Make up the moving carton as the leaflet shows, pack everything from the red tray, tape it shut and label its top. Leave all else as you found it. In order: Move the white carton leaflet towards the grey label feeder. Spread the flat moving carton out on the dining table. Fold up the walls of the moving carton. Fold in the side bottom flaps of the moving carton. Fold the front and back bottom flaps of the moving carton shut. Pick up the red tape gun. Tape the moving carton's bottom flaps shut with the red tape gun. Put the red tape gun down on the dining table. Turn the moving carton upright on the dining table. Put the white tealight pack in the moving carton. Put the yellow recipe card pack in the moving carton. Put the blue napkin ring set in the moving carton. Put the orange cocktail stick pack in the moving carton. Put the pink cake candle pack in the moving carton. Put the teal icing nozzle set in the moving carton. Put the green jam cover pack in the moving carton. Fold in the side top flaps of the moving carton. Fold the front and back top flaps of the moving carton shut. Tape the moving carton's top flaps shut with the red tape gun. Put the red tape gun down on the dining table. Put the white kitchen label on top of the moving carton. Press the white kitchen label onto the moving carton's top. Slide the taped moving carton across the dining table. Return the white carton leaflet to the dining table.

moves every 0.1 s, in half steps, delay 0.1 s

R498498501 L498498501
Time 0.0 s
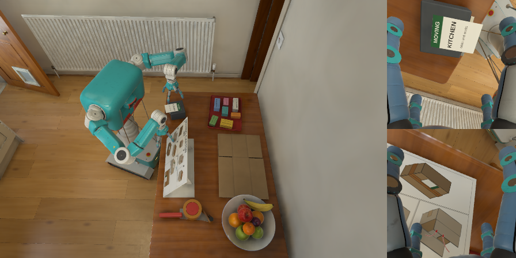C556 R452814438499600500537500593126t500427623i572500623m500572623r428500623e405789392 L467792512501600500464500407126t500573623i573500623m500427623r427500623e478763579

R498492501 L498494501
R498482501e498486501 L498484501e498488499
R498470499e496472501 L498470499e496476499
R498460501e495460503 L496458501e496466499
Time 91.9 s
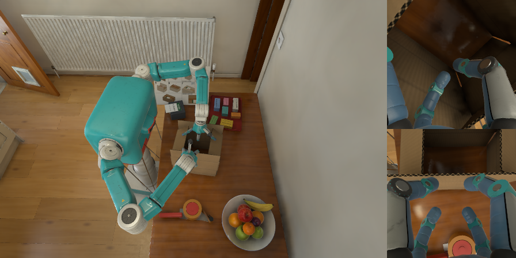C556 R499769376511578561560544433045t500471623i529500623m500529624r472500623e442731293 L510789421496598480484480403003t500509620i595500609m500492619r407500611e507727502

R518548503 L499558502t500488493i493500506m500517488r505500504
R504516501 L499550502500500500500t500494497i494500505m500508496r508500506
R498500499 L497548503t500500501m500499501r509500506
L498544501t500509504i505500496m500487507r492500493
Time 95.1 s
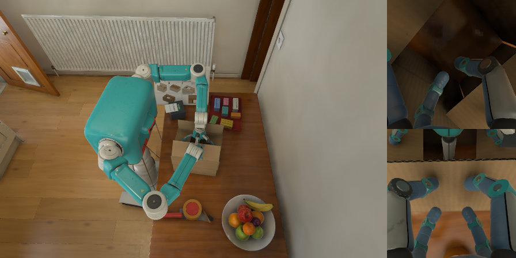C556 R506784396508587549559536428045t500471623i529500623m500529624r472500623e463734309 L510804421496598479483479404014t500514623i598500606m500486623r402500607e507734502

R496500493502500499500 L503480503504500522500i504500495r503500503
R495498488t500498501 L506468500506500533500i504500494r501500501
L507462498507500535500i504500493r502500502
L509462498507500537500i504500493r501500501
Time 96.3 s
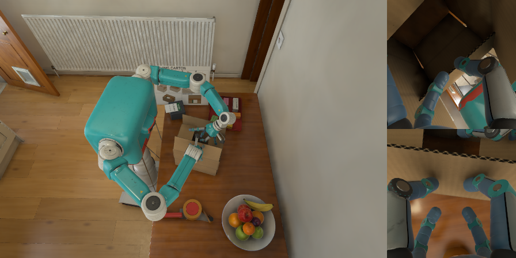C556 R505785395509586550559535428045t500471623i527500622m500529624r472500623e463734309 L515786421437577490497484401014t500514623i601500603m500486623r405500610e506739485

R502520521498498501500i503500501 Li502500496
R502514515i503500501 L498472499t500502500i502500496m500498500
L498428499497500497500i502500496
Ri503500501 L498396501491498487500i501500497
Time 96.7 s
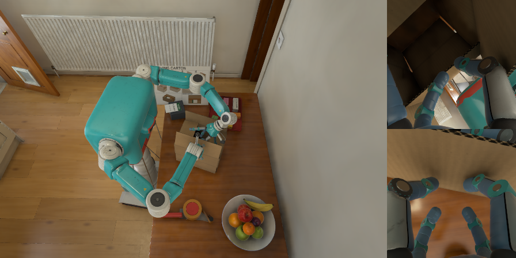C556 R506789399508587548560535427045t500471623i528500623m500529624r472500623e465736312 L515782421436576490497484401016t500515623i601500604m500486623r405500610e507735486

R498498501 L496388507484496475500i498500502e501422556
Ri501500500 L495406528480496466500i498500503e497428588
L498436562478494465500
L501468589476494465500i498500501
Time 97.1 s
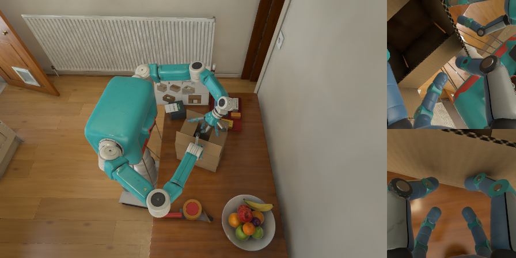C556 R506789399508587548560535427045t500471623i530500624m500529624r472500623e465736312 L515761425454586478494473404018t500516623i598500607m500484623r405500610e506721504

Ri499500500 L501496604476494465500
Ri499500500 L500518599478494465500i499500501
L499542589478494465500
L498566562481496470500
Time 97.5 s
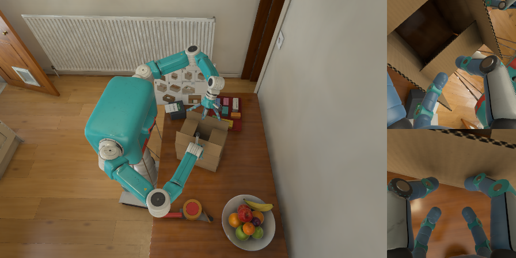C556 R506789399508587548560534427045t500471623i529500623m500529624r472500623e465736312 L516761443476590463491460409018t500516623i596500608m500484623r405500610e500721528

L495588528489498480500
L495576505494500490500
L498550499m500485508
Ri503500500 Lm500472517
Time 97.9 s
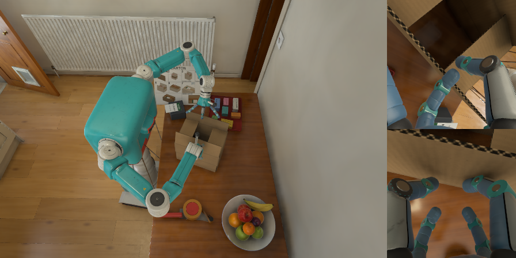C556 R505788399508587548560534427045t500471623i526500623m500529624r472500623e465736311 L516775451493588453484453413000t500516623i596500608m500509606r405500610e493728543

Ri505500501 Lm500465520
Lm500459522
R500498492i507500502 L501524498t500499500m500452523
R494494476i508500501 Lm500446523
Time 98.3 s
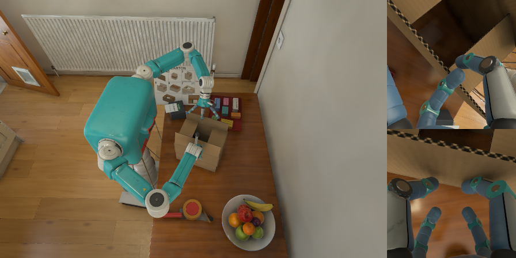C556 R505788398508587548560534427045t500471623i525500622m500529624r472500623e465736311 L516775451493588453484452414000t500516623i596500608m500510605r405500610e493728543

R489480466506502500500i504500500 L500508500t500497499m500444523
R487462463518506496500i499500500 L503476505m500441522
R487452478524508494500e450490455 L504456495508502502500t500498500m500439518e507468483
R483448502527508493500 L499450475513506499500e522466458
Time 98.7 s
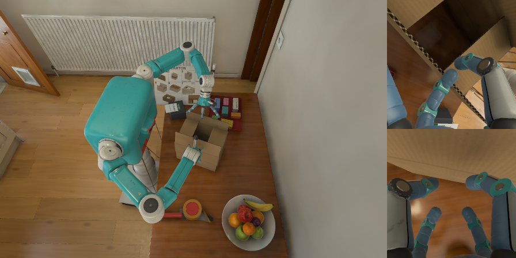C556 R503783392512583555558539429045t500471623i530500623m500529624r472500623e456735302 L517769451493588453484453413013t500513622i596500608m500487622r405500610e493724542

R480448519527508493500 L495462451517510498500e535472433
R479454530526508495500 L496476431518514496500m500512499e540474414
R480456536527508493500 L497502427520514495500t500501500m500530496e540488407
R481458538527508493500 L496532439520514495500m500534494e532498413
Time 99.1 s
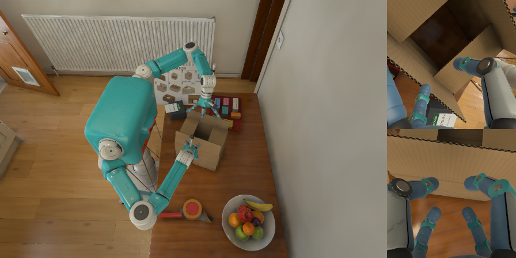C556 R500773396519571568556549433045t500471623i529500623m500529624r472500623e452734299 L516764442491593464477463410048t500512623i596500608m500451629r405500610e499720530

R481460538527508493500 L495556459518514495500m500522495e522510434
R479458540527508493500 L497568481516512494500
R484462543527508493500 L499574496512508495500m500505499
R491470549527508493500 L498576501
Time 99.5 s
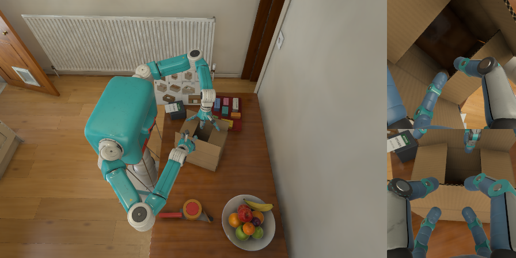C556 R496763406528553580555559441045t500471623i529500623m500529624r472500623e451735298 L516777433492598479466478408016t500513623i596500608m500485624r405500610e505723514

R498482553520506495500 L498576501
R508496554509502496500 L498576499
R513504543502500499500 L498568499
R507502521 L499554502
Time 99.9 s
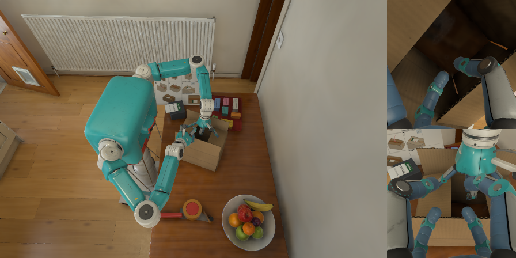C556 R497761417532542585556564447045t500471623i529500623m500529624r472500623e458742304 L516794433492598481465479408014t500513623i596500608m500486623r405500609e506732513

L498542499r499500499
L496542501r501500501
L498532501
L498518501i498500502r501500501
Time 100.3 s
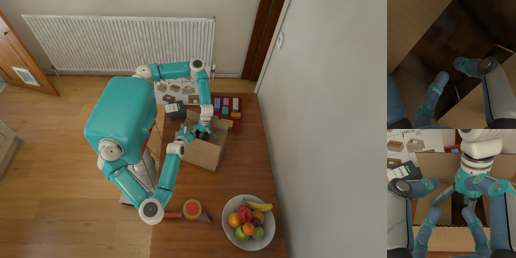C556 R497761418532542585556564447045t500471623i529500623m500529624r472500623e459742305 L516803433493598480465479409014t500513623i599500606m500486623r403500608e506737512

L498508501r501500501
Li496500504
Li495500505
R499508504500502500500
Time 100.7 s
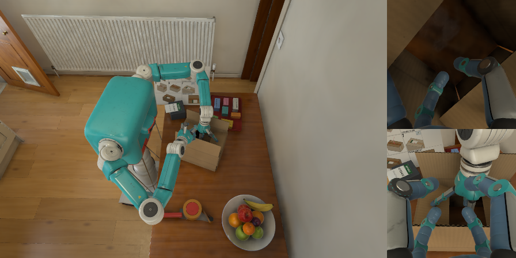C556 R497761418532542585556564447045t500471623i529500623m500529624r472500623e458742305 L516804433493598480465479409014t500513623i599500606m500486623r402500607e506737512

R499524510500504500500 Li495500505r503500502
R502530517500504500500 Li495500505
R505522518
R505514518e510532517 Lr503500502
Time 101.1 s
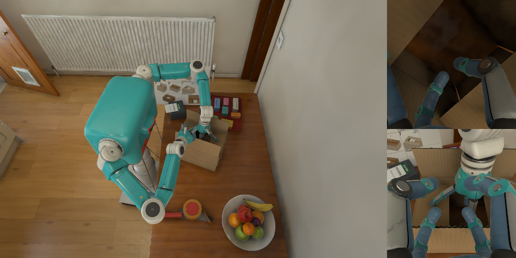C556 R498766421534542584554564446045t500471623i529500623m500529624r472500623e460749307 L516804432493598480465479409014t500513623i598500607m500486623r401500606e506737512

R505510518e509534519 Li495500505r502500501
R506508516e508530517
R506510516e510518517 Li495500504r501500501
R506514516e508520517 Lr501500501
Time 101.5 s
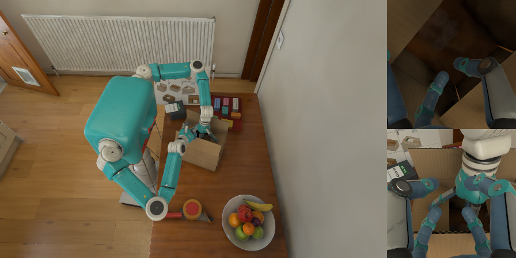C556 R499768424534542584555564446044t500471623i529500623m500529623r473500623e462753310 L516804433493598480465479409014t500513623i597500607m500486623r403500607e506737512

R506516514r498500501e505528518
R506514510r497500501 Lr502500502
Rr496500501 Li494500505
Rm500502500 L497504503r503500503
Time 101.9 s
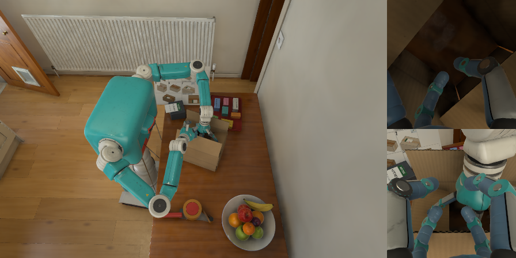C556 R500770428534542584555564446043t500471623i529500623m500527623r474500623e464757314 L516804432493598480465479409014t500513623i597500607m500486623r402500607e506737512

Rr495500501
Lr505500505
R501508498m500503500r494500501 Li494500505
R500512500 Li493500506r506500505
R498514499m500504500 L499480504t500502501m500498500r504500504
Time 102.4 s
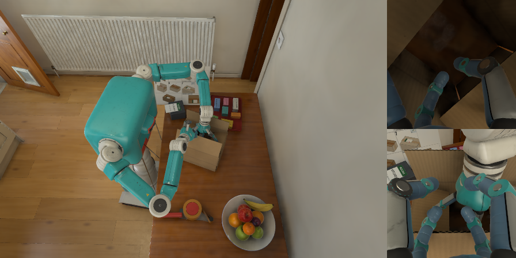C556 R500770428534542584555564446043t500471623i529500623m500527623r473500623e464758314 L516804432493598480465479409014t500513623i597500608m500486623r403500608e506737512

R499512498r493500501 L500436506i493500506
L502402509t500502500r503500503
Rm500505501r492500501 L500388506r501500501
L500388506498502501500i504500497r498500498
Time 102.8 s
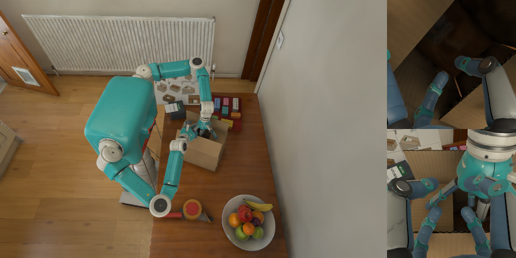C556 R500771428534542584555564446043t500471623i529500623m500527622r473500623e464758314 L516792434493598480465479408017t500515623i591500613m500485623r406500611e506731514

L502388509493502502500i505500496e489448518
R498514499m500505501r492500501 L507402527490500506500i505500496r497500497e485460533
R498530499 L514424554486502506500e477478560
R499542498 L522452581484502506500
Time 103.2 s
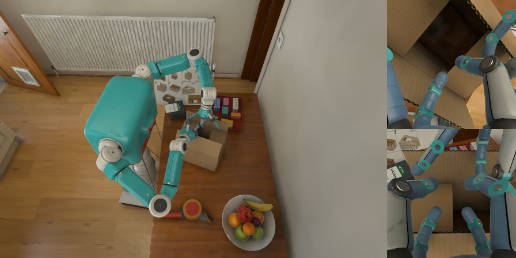C556 R500772428534542584555564446044t500471623i529500623m500529623r472500623e463760315 L517768438490596475465473410018t500516623i595500609m500484623r407500611e502719523

R497544495 L526478596484502506500r498500498
R496546493r492500501 L527502600486502506500
R496544493 L525518598486500506500
R494542490 L515544573486500506500r498500498
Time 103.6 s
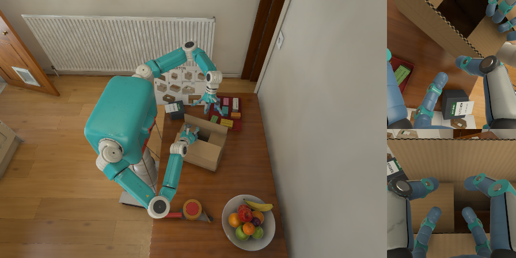C556 R500781427534542584555564446045t500471623i529500623m500530623r471500623e460765314 L523764459486592464466461415018t500516623i596500609m500484623r407500612e493724542

R494540490m500502501 L501578534486502505500
R494536490r494500500 L495574505491502504500r498500498
R495528495r495500500 L496536499r498500498
R497520497m500499500r495500500 Lr498500498
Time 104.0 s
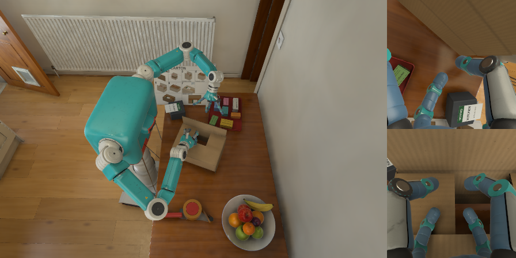C556 R499788426534542584555564446047t500471623i529500623m500531624r470500623e458769313 L524778465482588456466453418018t500516623i596500609m500484623r408500613e491731547

hold
Rr493500501
Rm500501500
Rr491500502
hold
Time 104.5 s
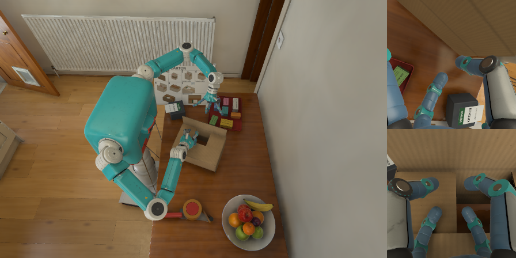C556 R499788426534542584555564446044t500471623i529500623m500528624r473500622e458769313 L524779466482588456466453418018t500516623i596500609m500484623r410500614e491731547

R500516494m500502500 L501498498
Rr490500502
L501498498
L501498498
Rm500503500r490500501
Rr489500501
R499516496
R503518503
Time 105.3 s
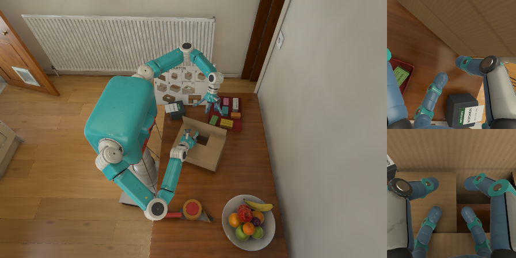C556 R499788426534542584555564446043t500471623i529500623m500527623r473500623e458769313 L524779465482588456466453418018t500516623i596500609m500484623r410500614e491731547

R507518512m500504500
R508518517r488500501e509514521
R509518519e509512519 Le500492500
R508516517e507512519
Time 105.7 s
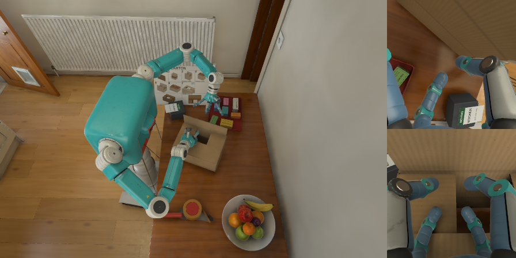C556 R501790430534542584554564446044t500471623i529500623m500528622r472500623e460771318 L524779465482588457467453418018t500516623i596500609m500484623r410500614e491731546

R506514516m500504501e505512518
R505512514
R504512509r491500501
R504514509
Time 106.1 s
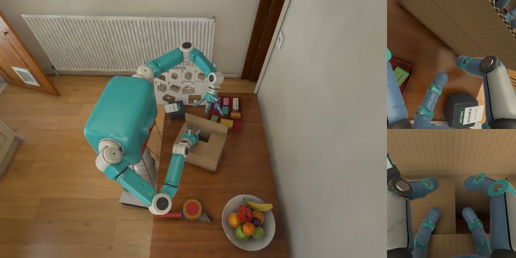C556 R502790434534542584555564446045t500471623i529500623m500530623r470500623e462772321 L524778465482588457466453418018t500516623i596500609m500484623r410500614e491730546

R504512509m500502501
R503494505r491500501
R501472498r492500501e500502500
R496454493m500499500e497502495
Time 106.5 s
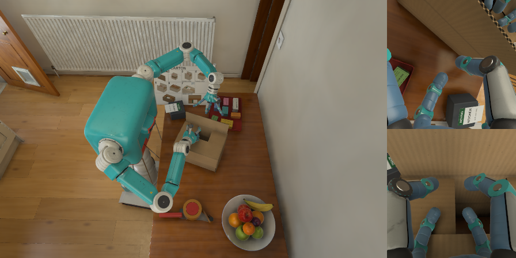C556 R503789435533543584554564445047t500471623i529500623m500531624r466500624e463772322 L524779465482588457467453418018t500516623i596500609m500484623r410500614e491730546

R493448488r498500500
R490450483r499500500
R489452478m500498500r501500500
R486456474r502500500
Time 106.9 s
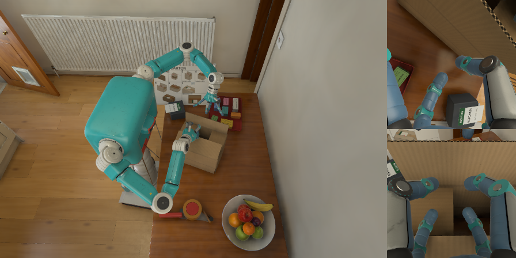C556 R502779432534543584554564446046t500471623i529500623m500530624r465500624e463768319 L524779465482588457467453418018t500516623i596500609m500484623r410500614e491730546

R486460467500500500500r503500500
R484466458493500504500r503500499
R486472451482500505500r504500499
R493484448473500509500
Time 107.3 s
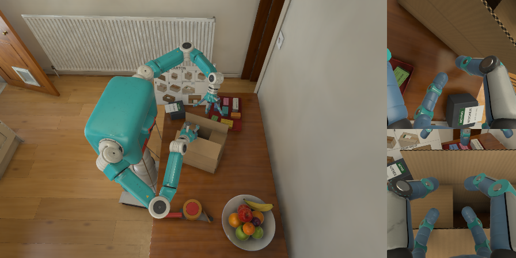C556 R500772426533545583553564444044t500471623i529500623m500529624r468500624e462762314 L524779465482588457467453418018t500516623i596500609m500484623r410500614e491730546

R503496449468500512500e503424480
R509502451467500514500
R511506451467500516500r501500500
R513510452465500515500
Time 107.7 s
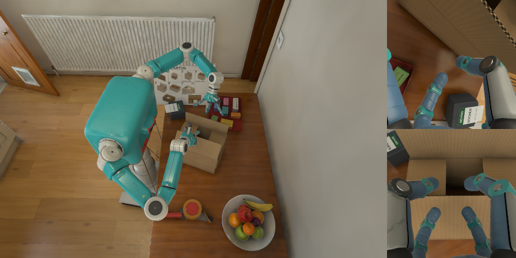C556 R500771412528567569547552429044t500471623i529500623m500528624r471500623e462744309 L524779465482588457467453418018t500516623i596500609m500484623r410500614e491730546

R514514456465500513500
R513528476470500511500
R512540495477500508500
R508526502488500505500
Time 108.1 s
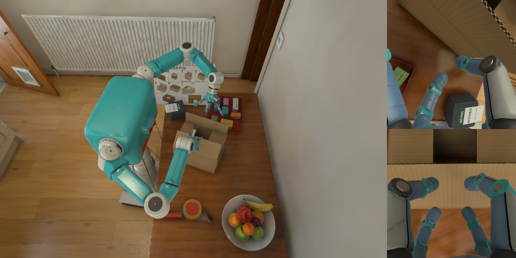C556 R503777405521584551543539419044t500471623i529500623m500528624r471500623e466740312 L524779465482588457467453418018t500516623i596500609m500484623r410500614e491730546

R501506502496500501500
hold
R496498501
R498502501 L499498498
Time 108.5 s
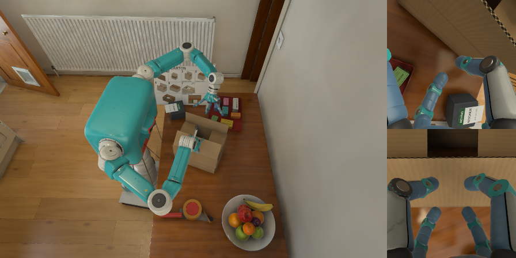C556 R504779405520586548543536417044t500471623i529500623m500528624r471500623e467740313 L524779465482588457466453418018t500516623i596500609m500484623r410500614e491730546

R505516504499500502500 L502498486
R511530507498500501500 L503498472
R512536518496500501500 L505500466
R511534528496500501500 L505498466
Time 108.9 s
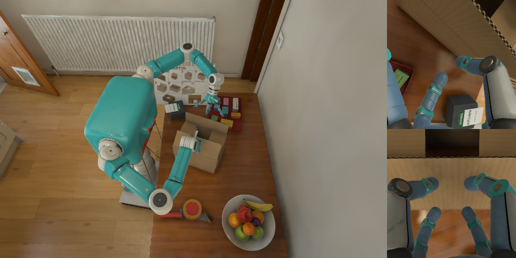C556 R506784406519587546542536417044t500471623i529500623m500528624r471500623e468743316 L525779461482588457466453418018t500516623i596500609m500484623r410500614e494731543

R509534529502500499500 L503498466
R508532525509500496500 L501498465
R503522513m500501500 L494496461
R501512504 L486492459
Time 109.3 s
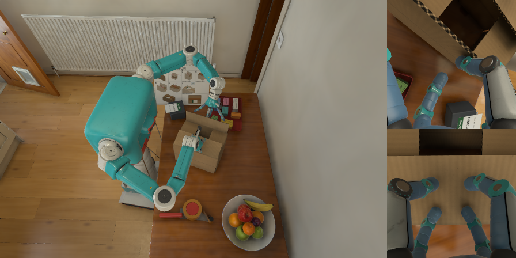C556 R508790411520585548543537417043t500471623i529500623m500527623r472500623e470747319 L526779454482588457466453418018t500515623i596500609m500484623r410500614e497732538

L482494460
Rm500502501r498500501 L482498460t500505502
Rm500503501r497500502 L481506457t500507503
L481514457t500508504
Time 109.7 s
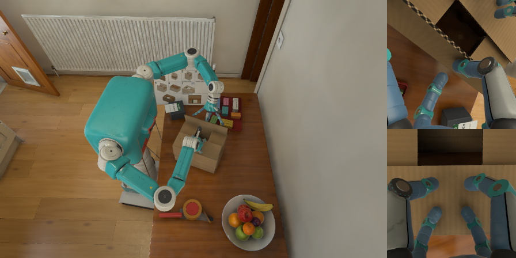C556 R508791411520585548543537418042t500471623i529500623m500527622r473500622e470747319 L523778446482588456467453418013t500511621i596500609m500484623r410500614e499732533

Rm500504501r496500502 L480524459t500508504
L481530462t500509504
Rm500503501 L482538466
Rr496500501 L483546471t500511505
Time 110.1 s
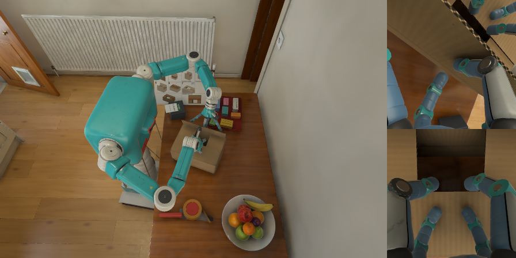C556 R508791412520585549543537418044t500471623i529500623m500529623r472500623e470748319 L519784437483588456467453418014t500512621i596500609m500484623r410500614e502735527

Rr496500501 L487544478t500510504
Rm500501501 L493536488t500503501
Rm500499500r499500500 L495518495t500496498
R496492499m500498499r502500499 L498500501t500495498
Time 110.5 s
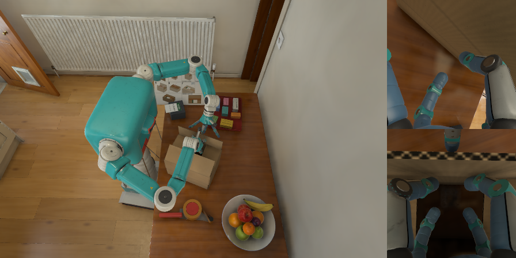C556 R508792412519585549543537418047t500471623i529500623m500531624r469500624e470748319 L518792433482588456466453418024t500522626i596500609m500484623r410500614e503739524

R493476488496500501500m500498499 L502472509t500496498
R488458476491500504500 L505446518e496466514
R484450467e489460478 L509440529
R480456459502500499500e473466462 L514448539e488476530
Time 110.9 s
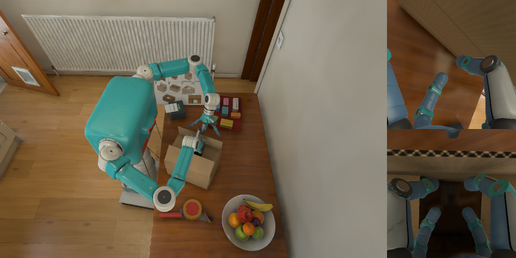C556 R507788409519587546542535417045t500471623i529500623m500529623r471500623e470745318 L518787435482588456466453418019t500516623i596500609m500484623r410500614e503736526

R477476446507500496500 L521470553495500503500e483496541
R472506434509500496500 L523504568490500506500
R473516431514500494500 L528514572484500506500
R472528434519500493500 L525524567479500509500
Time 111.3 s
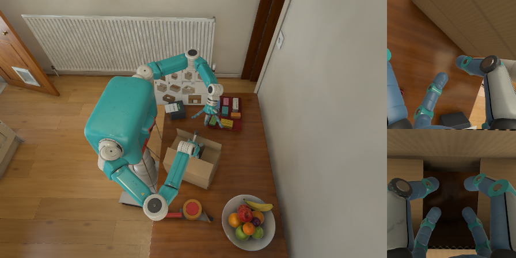C556 R501783396521584550543538418045t500471623i529500623m500529623r471500623e456743303 L523782448480585452468448421019t500516623i596500609m500484623r410500614e497735538

R479548449521500491500 L519544551476498510500
R488566470523498492500 L512564532476498510500
R497576489523498492500 L505574512477500508500
R502578501521500491500 L499576498477500508500
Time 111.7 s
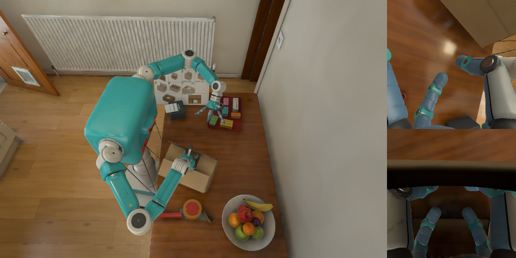C556 R498794387525573563546548426045t500471623i529500623m500529623r471500623e442752294 L527793458475574438473433431019t500516623i596500609m500484623r410500614e492748544

R502584507517500492500 L494578492481500507500
R502500499500500500500 L502498499500500500500
R507498498504500499500
hold
